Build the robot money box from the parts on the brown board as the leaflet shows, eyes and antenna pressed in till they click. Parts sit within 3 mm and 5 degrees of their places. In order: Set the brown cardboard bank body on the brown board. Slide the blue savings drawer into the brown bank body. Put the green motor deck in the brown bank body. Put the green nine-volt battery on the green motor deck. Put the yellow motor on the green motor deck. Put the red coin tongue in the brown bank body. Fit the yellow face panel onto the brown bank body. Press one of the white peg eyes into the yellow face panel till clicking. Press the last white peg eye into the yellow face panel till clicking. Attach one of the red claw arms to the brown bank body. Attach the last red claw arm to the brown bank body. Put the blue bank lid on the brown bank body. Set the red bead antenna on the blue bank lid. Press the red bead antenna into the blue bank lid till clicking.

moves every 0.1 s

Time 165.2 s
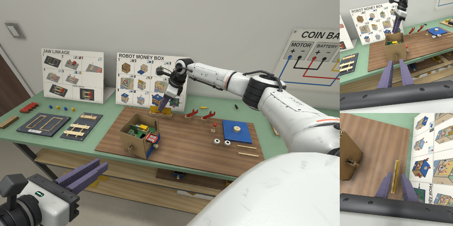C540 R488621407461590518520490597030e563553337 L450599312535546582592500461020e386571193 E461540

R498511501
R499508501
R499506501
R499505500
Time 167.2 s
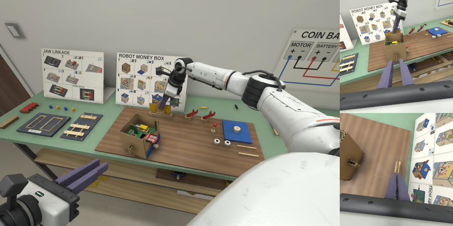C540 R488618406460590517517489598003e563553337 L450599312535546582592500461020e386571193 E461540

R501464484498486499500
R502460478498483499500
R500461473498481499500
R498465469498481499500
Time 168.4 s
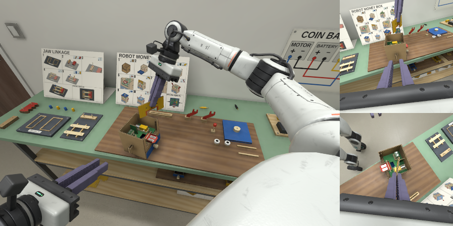C540 R481588368466591478438496578003e563543339 L450599312535546582592500461020e386571193 E461540

R495502474498481499500
R496503477498482499500
R498504480499482499500
R499505483499483499500
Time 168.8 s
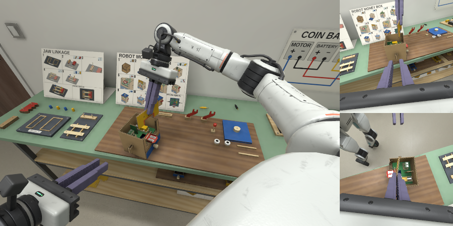C540 R480589357475591467418498558003e558544339 L450599312535546582592500461020e386571193 E461540

R500506487498484499500
R500506493498488500500
R501505497499492500500
R501503498
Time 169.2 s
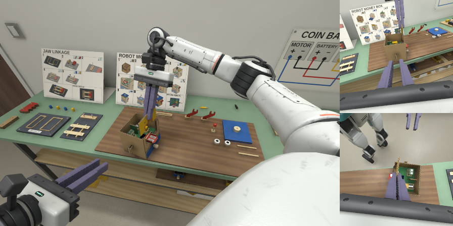C540 R480592353482590461409500541003e554545340 L450599312535546582592500461020e386571193 E461540

hold
hold
R500500501
hold
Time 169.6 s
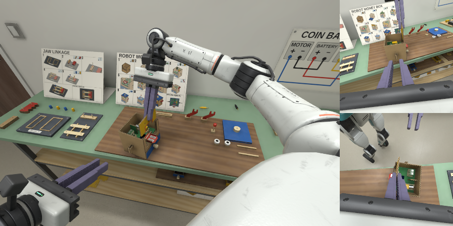C540 R480592353483590461409500540003e553545340 L450599312535546582592500461020e386571193 E461540

R500503500501500500500
R500506500
R500508500
R500507500
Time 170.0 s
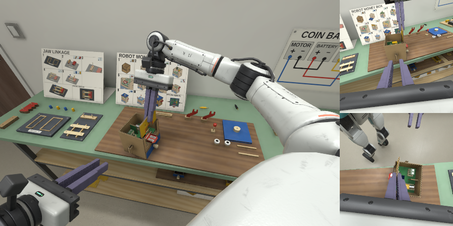C540 R480595353483591462408500540003e554546339 L450599312535546582592500461020e386571193 E461540

R502504499
R504502499
R503505499
R501508499
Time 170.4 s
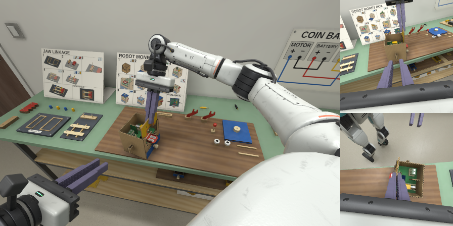C540 R481597353483591462409499540003e555547339 L450599312535546582592500461020e386571193 E461540

R500506500
hold
hold
hold
R500506500
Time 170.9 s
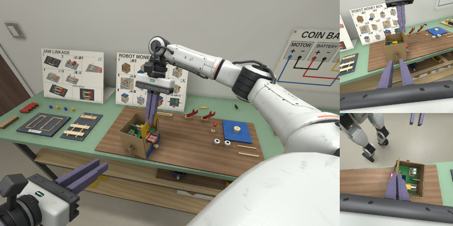C540 R481598353483591462409500540003e555548339 L450599312535546582592500461020e386571193 E461540

R499513500
R499518500
R500518500
R500516500
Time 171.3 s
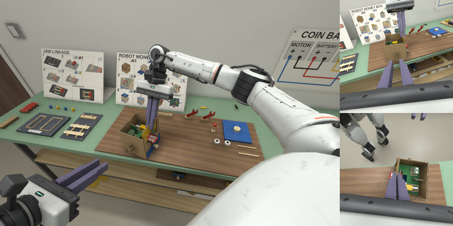C540 R481605353483591461408500540003e555550339 L450599312535546582592500461020e386571193 E461540

R500514500
R500511500
R500507500
hold
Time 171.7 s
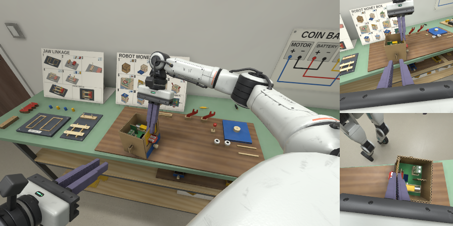C540 R481610353483591461409500540003e555552338 L450599312535546582592500461020e386571193 E461540

R500501500
hold
hold
R500501500501500500513
hold
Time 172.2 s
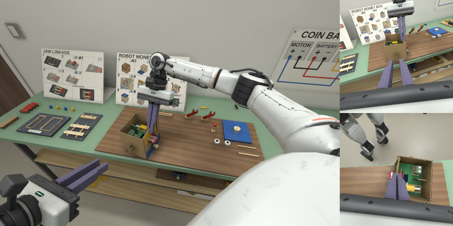C540 R481610353483591462408499540003e555552338 L450599312535546582592500461020e386571194 E461540

hold
hold
hold
hold
hold
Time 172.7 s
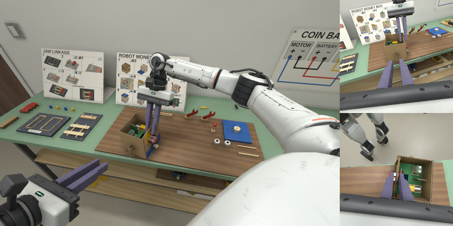C540 R481610353483591462408499540016e556552338 L450599312535546582592500461020e386571193 E461540

hold
hold
R500492500 L500494503498500501504
R500484500 L500488509495500502500
R503480501502501498500 L501487523492500503500
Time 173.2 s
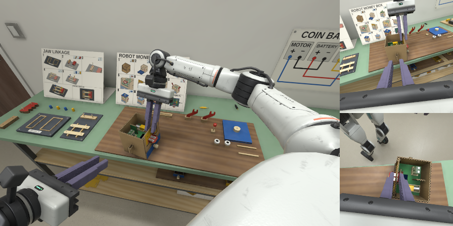C540 R481606353483591462408499540016e556551339 L450596314534550580592500461024e385569197 E461540

R508481500504502497500 L503489536490500504500
R520492499508503495500 L504493544488500505500
R533504499511504493500 L504497548488501506500
R542510498512504491500 L504500549488501506500
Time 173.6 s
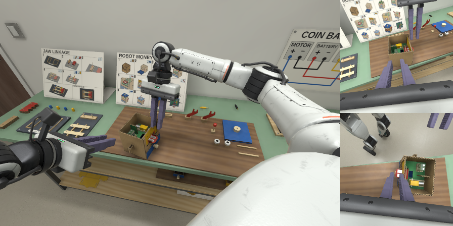C540 R489603353488596474410501545016e564548338 L452593332530565570592500460024e390560223 E461540

R546512499513505491500 L503504548488500505500
R548511500514505491500 L503508545489500505500
R549510501513505491519 L502512539489500505500
R549510502513505491500 L501515525492500504500
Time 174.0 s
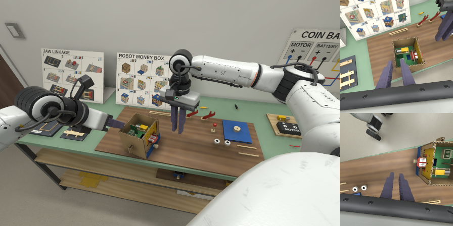C540 R511608352501600496415503552016e582546333 L454596352526579556591499459024e406551246 E461540

R549509504513505490500 L500516512496499503500
R549508504513505490500 L498510504498499502500
R549509505513505491500
R548510507514505491500
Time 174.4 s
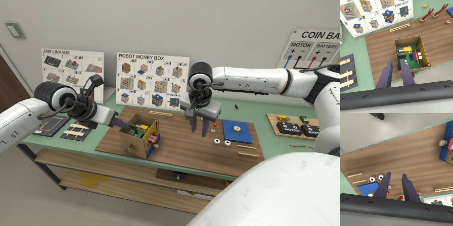C540 R533612354515597516419503559035e595543325 L454600355523582552591500459024e411551250 E461540

R546512508514505490500 L500500501
R539514508512505491500
R531515507511504492500
R520513504509503494500
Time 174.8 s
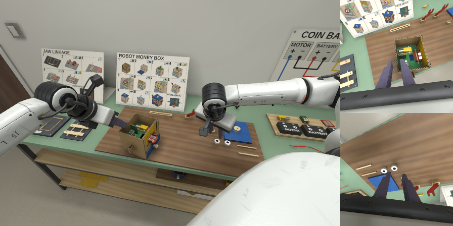C540 R550618358530590533424501565035e602542320 L454600355523582552591500460024e411551250 E461540

R510509502506502497500
R503505501
R500502500500500499500
R500500500
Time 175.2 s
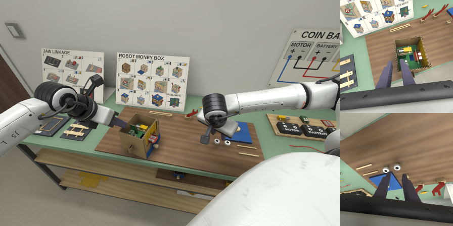C540 R553620358533587537425500567035e602543320 L454600355523582552591500460024e411551250 E461540

hold
R500501500 L500501500
R501506501 L501506501
R502512502 L503512503
